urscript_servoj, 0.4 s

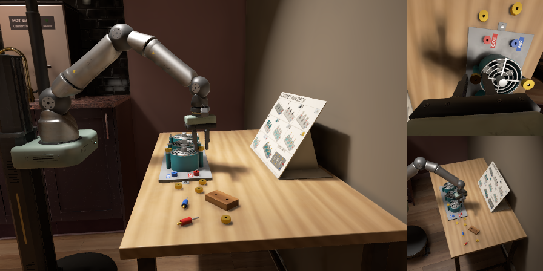R joints 3 46 -18 84 16 53 53, 619 -157 91, 0 0 -100, -98 -20 0, 33. Torso joints 532. Camera 559 -1179 374, 7 97 -23, 100 -7 -2
servoj([0.0609, 0.7973, -0.3136, 1.4649, 0.2811, 0.9210, 0.9163])
rq_move(178)
set_torso([0.532])

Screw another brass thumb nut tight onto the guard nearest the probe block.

servoj([0.0616, 0.7959, -0.3120, 1.4665, 0.2792, 0.9200, 0.9040])
rq_move(255)
